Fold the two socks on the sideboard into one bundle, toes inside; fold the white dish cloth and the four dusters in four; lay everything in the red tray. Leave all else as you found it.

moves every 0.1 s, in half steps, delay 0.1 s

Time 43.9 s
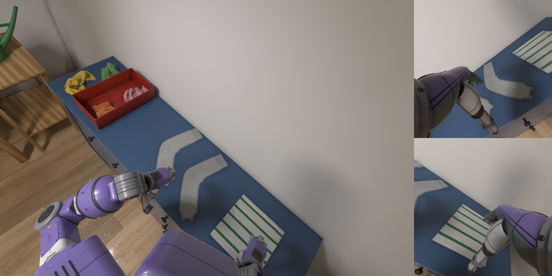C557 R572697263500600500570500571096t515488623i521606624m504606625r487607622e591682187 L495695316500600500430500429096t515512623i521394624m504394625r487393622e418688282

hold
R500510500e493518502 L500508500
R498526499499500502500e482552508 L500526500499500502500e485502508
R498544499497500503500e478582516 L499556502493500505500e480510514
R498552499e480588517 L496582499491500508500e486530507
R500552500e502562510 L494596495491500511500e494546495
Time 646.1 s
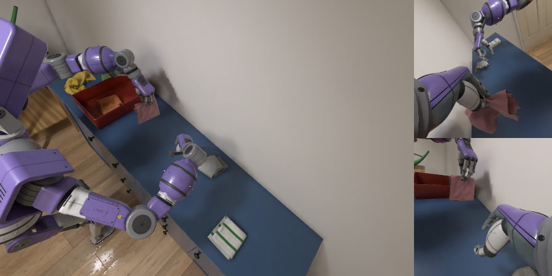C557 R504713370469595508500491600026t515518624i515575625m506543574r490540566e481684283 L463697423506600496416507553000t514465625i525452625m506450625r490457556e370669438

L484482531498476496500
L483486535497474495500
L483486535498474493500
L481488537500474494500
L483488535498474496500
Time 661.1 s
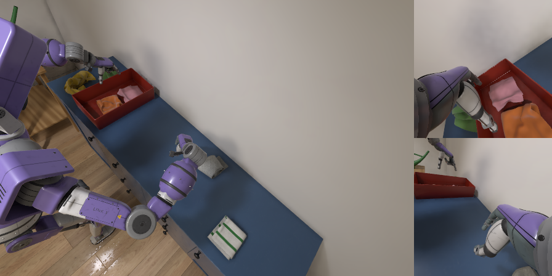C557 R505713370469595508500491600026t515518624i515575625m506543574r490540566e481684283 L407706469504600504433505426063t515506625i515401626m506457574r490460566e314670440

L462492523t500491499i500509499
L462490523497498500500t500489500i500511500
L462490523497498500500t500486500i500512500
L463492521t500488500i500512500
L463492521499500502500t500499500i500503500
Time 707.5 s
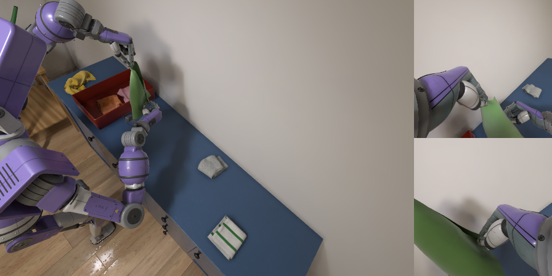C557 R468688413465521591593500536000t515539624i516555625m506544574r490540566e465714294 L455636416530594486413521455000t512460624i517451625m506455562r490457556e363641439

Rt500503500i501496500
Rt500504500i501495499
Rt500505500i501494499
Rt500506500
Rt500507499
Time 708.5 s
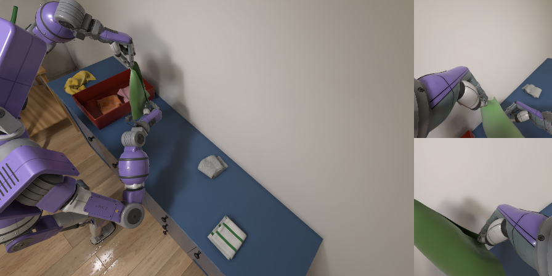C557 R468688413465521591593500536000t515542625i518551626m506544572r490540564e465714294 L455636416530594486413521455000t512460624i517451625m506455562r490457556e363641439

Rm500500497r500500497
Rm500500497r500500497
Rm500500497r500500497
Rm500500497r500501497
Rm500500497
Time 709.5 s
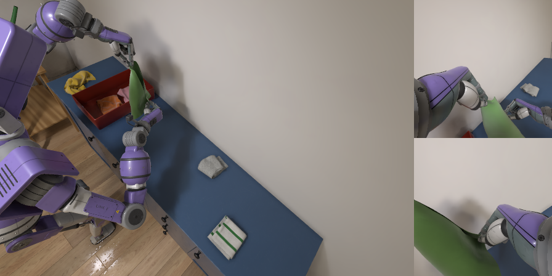C557 R470687412462527589592497540000t514543624i517552626m507545563r490542556e469708292 L453636418529594483410520461000t511461624i518451625m506455562r490457556e362642439

R516484485486486485500 L490506521496520502500
R517482483486486485500 L492504522494520500500
R517482483485488487500 L491504519497520500500
R517482486486488488500 L490504521497520500500
R516480485486486485500 L490506521496520502500
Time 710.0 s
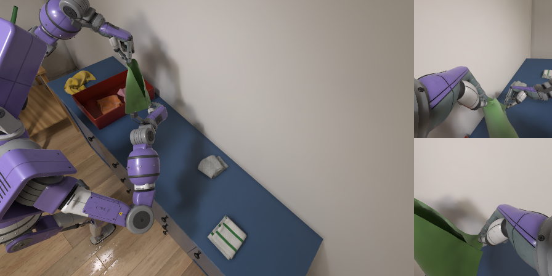C557 R474683408457542580586492550000t514543624i517552626m507545563r490543556e477696287 L451638423524594476405519477000t511460624i518451625m506455562r490457556e361646440

R513476482485488484500e522446487 L491512519496520502500
R509470484485492484500e519452493 L494516516496518502500
R507468482486492483500 L494516516496518502500
R506470484486492483500 L493516515496518502500
R509470484486492483500 L493518515497520503500
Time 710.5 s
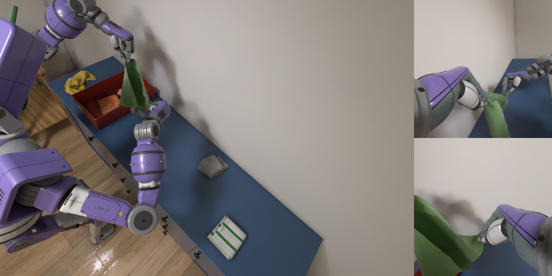C557 R477676402458560568579486560000t514543624i517552626m507545563r490543556e483681285 L448642427517593467401516495000t511460624i518452625m506455562r490457556e361651441

R507470485486492483500 L494518516497520503500
R507468485486492483500 L494518516496520502500
R507470485485492484500 L493518515496518502500
R506470484486492483500 L494516516497518503500
R505470485486492483500 L495516515497518503500
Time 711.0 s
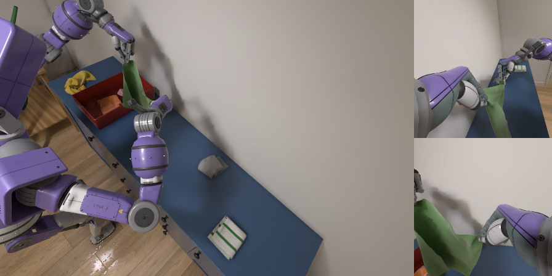C557 R479668398464574556571483568000t513543624i517552626m507545563r490543556e485674287 L446646432509592462402515512000t510460624i518452625m506455562r490457556e364653440

R504470490486494483500 L498518509499518502500
R501470496484498481500 L500520506500518500500
R500468497484500481500 L502520504500518500500
R500468497486498483500 L500520503500518500500
R498470496487498481500 L502520504500516500500
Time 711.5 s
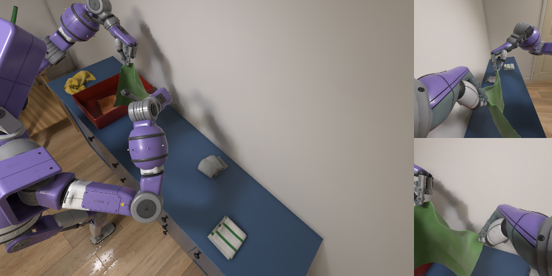C557 R480661396475585546567481572000t513543624i517552626m507545563r490543556e487668293 L446651433502592460405514527000t510460624i518452625m506455562r490457556e367654439

R500470494487498481500 L502520504500516500500
R501470496486500483500 L502520504500518500500
R500474497488500484500 L500518503500516500500
R498484499
L500502500
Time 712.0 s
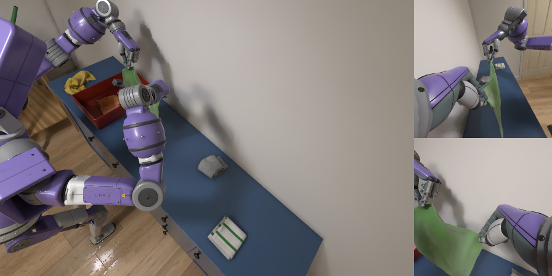C557 R480654394489593535563479575000t513543624i517552626m507545563r490543556e488660301 L446656434497592460410515541000t510459624i518452625m506455562r490457556e372655437

hold
hold
hold
hold
hold
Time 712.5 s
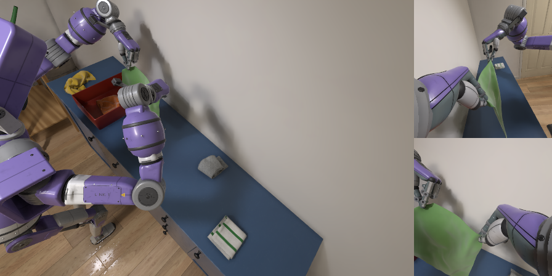C557 R480654394489593535563479575000t513543624i517552626m507545563r490543556e488660301 L446656434497592460410515541000t510459624i518452625m506455562r490457556e372655437

hold
hold
hold
hold
hold
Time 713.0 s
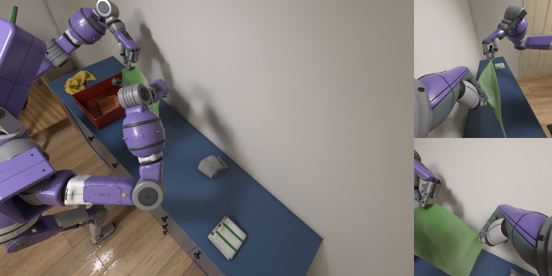C557 R480654394489593535563479575000t513543624i517552626m507545563r490543556e488660301 L446656434497592460410515541000t510459624i518452625m506455562r490457556e372654437

hold
hold
hold
hold
hold
R499498502498500499500 L500502500
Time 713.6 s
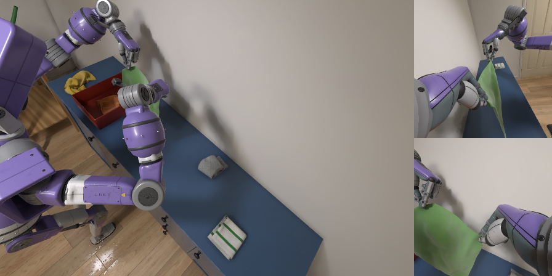C557 R480654394489593535563479575000t513543624i517552626m507545563r490543556e488660301 L446656434497592460410515541000t510459624i518452625m506455562r490457556e372654437

R496490505498498496500 L504514501496496505500
R493480508498498493500 L510526501491492508500
R494474510498498493500 L511532499488490508500
R492474512498498493500 L510534501488490508500
R494474510498498493500 L510532501488490508500e499516502
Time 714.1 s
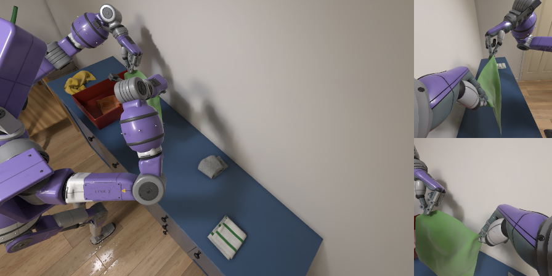C557 R479649396493594534560477576000t513543624i517552626m507545563r490543556e488658304 L448661434494588454407513535000t510460624i518452625m506455562r490457556e372657437

R494474510499498492500 L511532499485490508500e499514502
R492472509499498492500 L510532501485490508500
R491474511498498493500 L511534499488490508500
R494476510500498494500 L518530492486488507500
R495480509500498494500 L526524485485484508500
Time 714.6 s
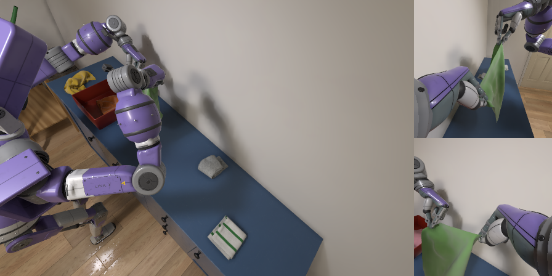C557 R477642398499595532557474578000t513543624i517552626m507545563r490543556e487653310 L451670433493581442404509525000t510460624i518452625m506455562r490457556e372662437

R496480507500498494500 L529522482485484508500
R496480507501496493500 L527522481483484507500
R495480509502496494500 L527524481482482508500
R495480509501496496500 L527522481482482508500
R496480507500498494500e496480507 L527522481483484507500
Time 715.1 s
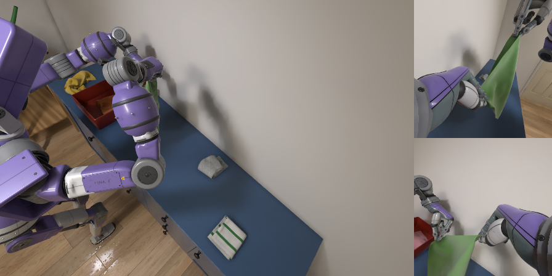C557 R476637401503594533553471579000t513543624i517552626m507545563r490543556e486649314 L458676428497571429400504508000t510460624i518452624m506455562r490457556e373669436

R495482506500498494500 L524522484486486507500
R496488505 L516514490492490503500
hold
hold
L500500500500500500500
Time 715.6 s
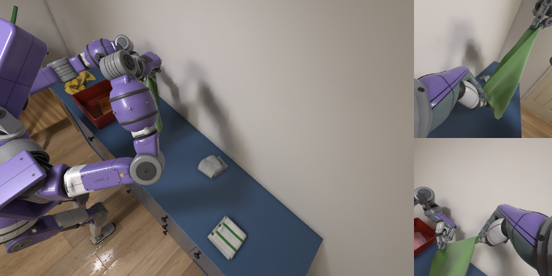C557 R475634402505594533552469580000t513543624i517552626m507545563r490543556e485646316 L463679425501564423400501499000t509460624i518453624m506455562r490457556e374673435

hold
Li504521489
L500502500t507486494i502512494m500500503r500501502
L501502498499498502500t506503499i499492500m500501506r500503506
L501502498t506514500i498480501m500502509r500502506
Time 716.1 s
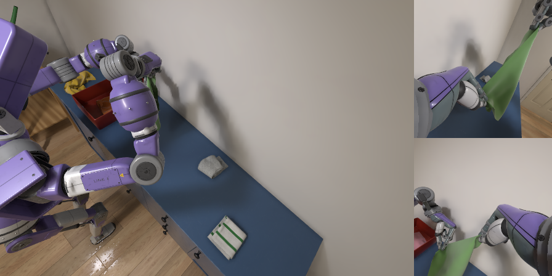C557 R475634402505594533552469580000t513543624i517552626m507545563r490543556e485646316 L463679425501564423400501499000t509460624i517452624m506455564r490457557e374673435

L501502498497498500500t507516501i498477501m500501509r500501506
L501502498t506516501i498479500r500500505
L501502498498496499500t501506501i499492500
L503502497i499500500
Lt499498500i500503501
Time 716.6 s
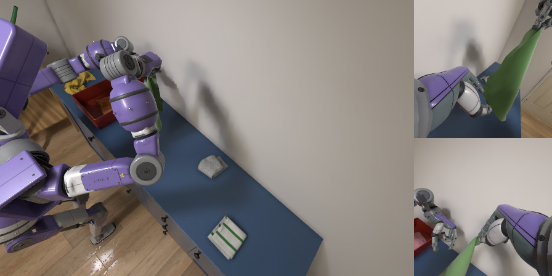C557 R475634402505594533552469580000t513543624i517552626m507545563r490543556e485646316 L463680424503563422400501497020t516477624i515427625m506457574r490459565e373675435

L503502497497498500500
hold
L500502497497498500500
L498502499497496500500
L489504506494484498500
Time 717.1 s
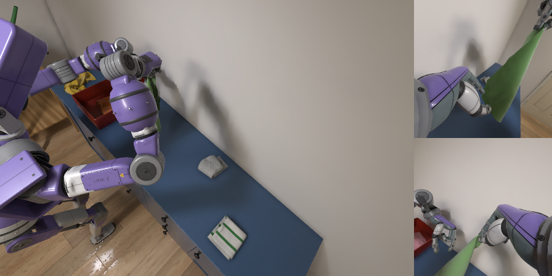C557 R475634402505594533552469580000t513543624i517552626m507545563r490543556e485646316 L464680423504561421400500495017t515476624i515430626m506457574r490459566e373676435

L477506512490474494500
L468508515485470493500
L468508515484468494500e420536513
L471506515484468494500e424528508
L470508513484468494500
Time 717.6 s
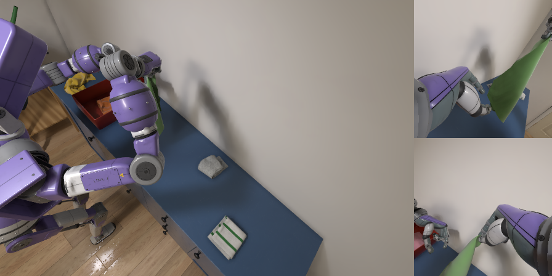C557 R475634402505594533552469580000t513543624i517552626m507545563r490543556e485646316 L458682427528552419405503470017t515476624i515430626m506457574r490459566e357685438

L470508513485468493500
L470510513485468493500
L471508512485468493500
L471508512484468494500
L471508512485470495500
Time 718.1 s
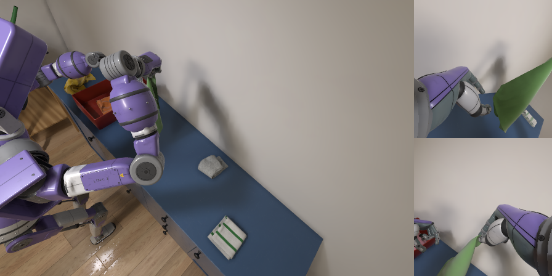C557 R475634402505594533552469580000t513543624i517552626m507545563r490543556e485646316 L451683430555538426419503442017t515476624i515430626m506457574r490459566e337691438

L472506510487472494500
L485504505491482495500
hold
hold
L500500500
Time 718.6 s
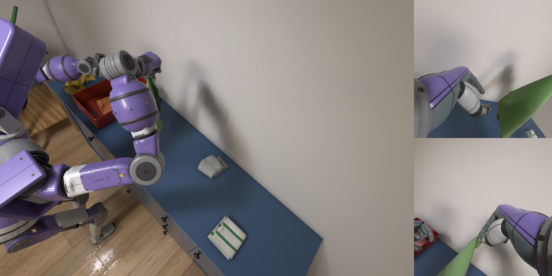C557 R475634402505594533552469580000t513543624i517552626m507545563r490543556e485646316 L447684432568531433430501429017t515476624i515430626m506457574r490459566e326692436

hold
hold
hold
hold
hold
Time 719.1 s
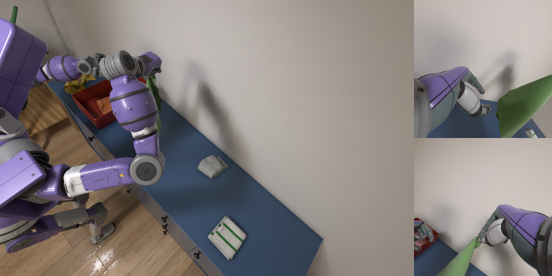C557 R475634402505594533552469580000t513543624i517552626m507545563r490543556e485646316 L447684432568531433430500429017t515476624i515430626m506457574r490459566e326692436

hold
hold
hold
hold
hold
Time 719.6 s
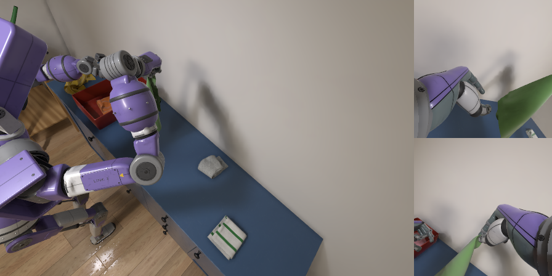C557 R475634402505594533552469580000t513543624i517552626m507545563r490543556e485646316 L447684432568531433430500429017t515476624i515430626m506457574r490459566e326692436

hold
hold
hold
hold
hold
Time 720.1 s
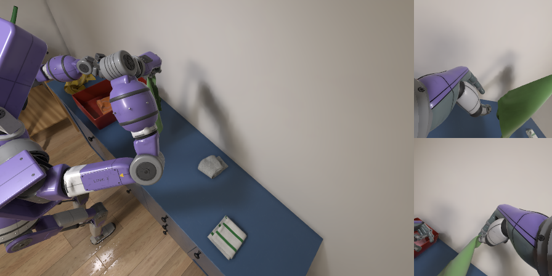C557 R475634402505594533552469580000t513543624i517552626m507545563r490543556e485646316 L447684432568531433430500429017t515476624i515430626m506457574r490459566e326692436

hold
hold
hold
hold
hold
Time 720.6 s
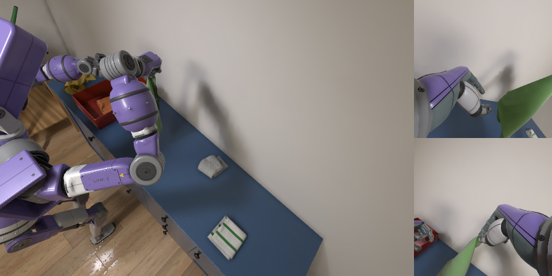C557 R475634402505594533552469580000t513543624i517552626m507545563r490543556e485646316 L447684432568531433430500429017t515476624i515430626m506457574r490459566e326692436

hold
hold
hold
hold
hold
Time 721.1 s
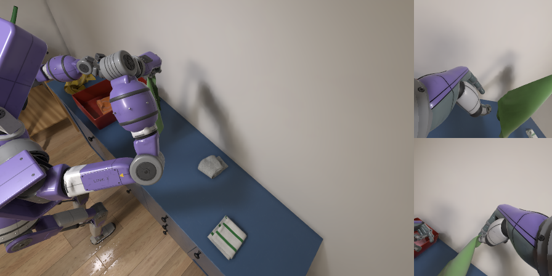C557 R475634402505594533552469580000t513543624i517552626m507545563r490543556e485646316 L447684432568531433430500429017t515476624i515430626m506457574r490459566e326692436

R503500500501484498500 L501502496
R504500501501470498500 L501502493500498500500
R506500502502466501500 L504502490
R505500504502466501500 L504502493500498500500
R505500504502464501500 L504504493500496500500
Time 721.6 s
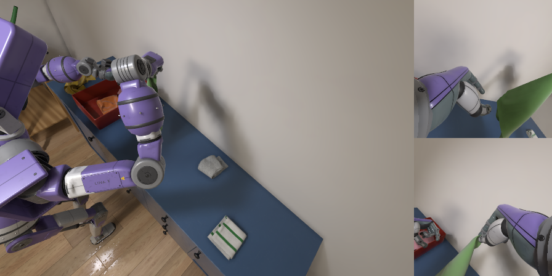C557 R476634402497594534531468590000t513543624i517552626m507545563r490543556e486650314 L448684431569531434431500428017t515476624i515430626m506457574r490459566e326692436

R505500504502464501500 L502502491e499496502
R506500502501464498500 L502502491500498500500
R503500503501466498500 L501502493500498500500
R503500503502466501500 L502504491500498500500
R505500504502466501500 L502502491500496500500
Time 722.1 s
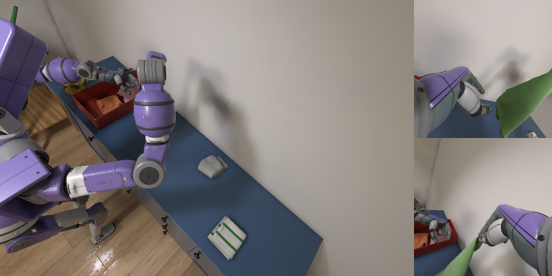C557 R477634403487594533503467594000t512544624i517552626m507545563r490543556e486652316 L448685429570531436432500426017t515476624i515430626m506457574r490459566e326692436

R505500504500466500500 L502502491
R505502504500466500500 L504502493500498500500
R505500504500464500500 L502502491500498500500
R505500504500466500500 L502504491500498500500
R503498505500464500500 L502504491500498500500
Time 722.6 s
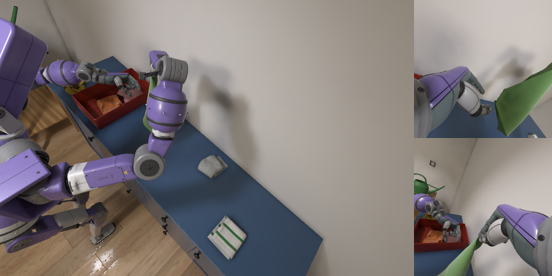C557 R478634404477593527473467590000t512544624i517551626m507545563r490543556e485652322 L449686427572531437434501425017t515476624i515430626m506457574r490459566e327694436

R503500505500464500500 L502502491500496500500
R505500504501466498500 L502502491
R503500503501470498500 L504502493500498500500
R502500501500480500500 L501502496
hold
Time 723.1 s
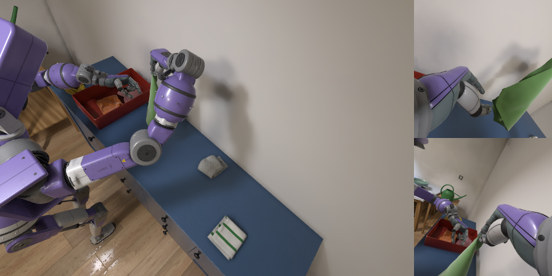C557 R478634405470593520447466577000t511544624i517551625m507545563r490543556e481647332 L450686425573531439436500423017t515476624i515430626m506457574r490459566e328696434

R500500500500500500500 L500500500
hold
hold
hold
hold
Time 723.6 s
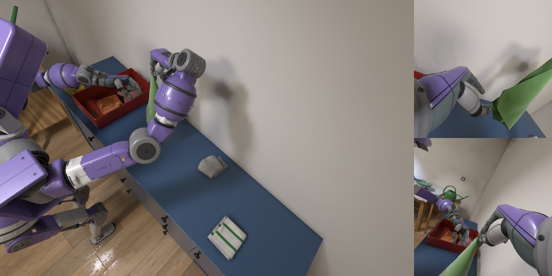C557 R478634405469593520446466577000t511544624i517551625m507545563r490543556e480646333 L450686425573531439436500423017t515476624i515430626m506457574r490459566e328696434

hold
hold
hold
hold
hold
